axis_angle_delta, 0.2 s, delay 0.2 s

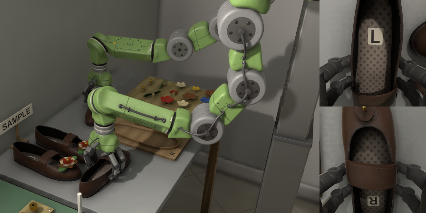R 620 -94 21, -1 0 -100, 100 7 -1, 66, tips 18 -42 147, 18 40 146, -18 37 146, -18 -38 146. L 424 282 21, 0 0 -100, 99 -14 0, 59, tips 18 40 146, 18 -35 146, -18 -38 146, -18 42 146. Base. Camera -39 1255 883, 25 -83 -50, -94 -32 6

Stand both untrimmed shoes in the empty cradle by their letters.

right position: 0.0 0.0 2.0; rotation: -0.04 0.05 1.00 1.0; gripper: 5.0; thumb: 0.0 0.8 -0.1; index: 0.0 -1.5 -0.2; middle: 0.0 -1.3 -0.2; ring: 0.0 1.5 -0.2
left position: 0.0 0.0 0.1; gripper: 4.3; thumb: 0.0 -0.6 0.0; index: 0.0 1.3 -0.2; middle: 0.0 1.5 -0.2; ring: 0.0 -1.8 -0.2
base: 0.0 0.0 0.0
